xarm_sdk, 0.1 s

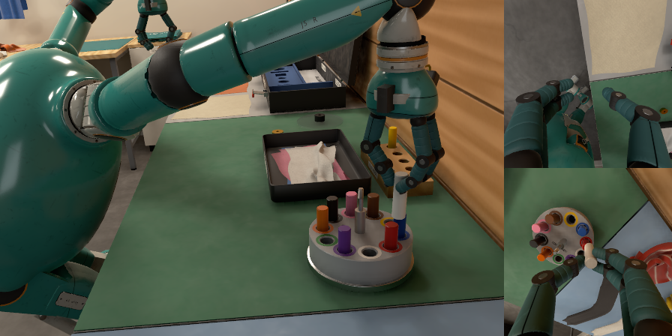R 304 -760 159, 0 -3 -100, 18 -98 3, 7, tips 0 -11 145, 12 14 146, -12 12 146. L 426 245 232, 1 0 -100, 71 -71 0, 42, tips 0 30 146, 12 -29 147, -12 -29 146. Base. Camera -164 -1115 433, 51 76 -40, 81 -58 -7
right.set_servo_cartesian([303.9, -760.3, 159.4, 178.2, 0.3, 10.2])
right.set_gripper_position(46)
right.move_thumb(0.0, -11.1, 145.4)
right.move_index(11.5, 14.1, 146.3)
right.move_middle(-11.5, 11.7, 146.1)
left.set_servo_cartesian([426.2, 244.6, 232.1, 179.8, -0.5, 45.1])
left.set_gripper_position(282)
left.move_thumb(0.0, 30.0, 145.5)
left.move_index(11.5, -29.0, 146.7)
left.move_middle(-11.5, -29.0, 146.5)
base.move(0.0, 0.0, 0.0)

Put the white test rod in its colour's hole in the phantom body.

right.set_servo_cartesian([282.4, -754.5, 159.4, 178.2, 0.3, 1.2])
right.set_gripper_position(0)
right.move_thumb(0.0, 1.0, 140.0)
right.move_index(11.5, 2.3, 141.5)
right.move_middle(-11.5, 4.3, 142.7)
left.set_servo_cartesian([426.1, 244.6, 232.4, 179.8, -0.5, 45.1])
left.set_gripper_position(283)
left.move_thumb(0.0, 30.2, 145.5)
left.move_index(11.5, -29.3, 146.7)
base.move(0.0, 0.1, 0.0)
